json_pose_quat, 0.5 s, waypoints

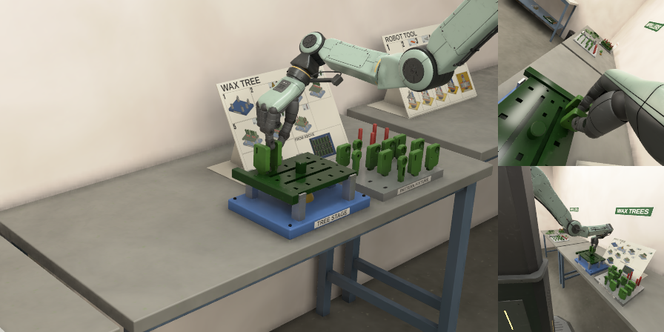R 466 -465 154, 9 3 -100, 91 40 9, 1, tips 19 43 148, 21 72 150, 8 54 76, -14 52 68. Base. Camera 1071 1332 863, -26 -89 -38, -96 28 2
{"arm": {"position": [0.466, -0.465, 0.154], "rotation": [0.030, 0.546, 0.836, 0.036], "gripper": 0.001, "thumb": [0.019, 0.043, 0.148], "index": [0.021, 0.072, 0.150], "middle": [0.008, 0.054, 0.076], "ring": [-0.014, 0.052, 0.068]}, "base": [0.000, 0.000, 0.000]}

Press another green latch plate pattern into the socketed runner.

{"arm": {"position": [0.466, -0.465, 0.150], "thumb": [0.023, 0.069, 0.138], "index": [0.026, 0.046, 0.139], "ring": [-0.014, 0.051, 0.069]}}
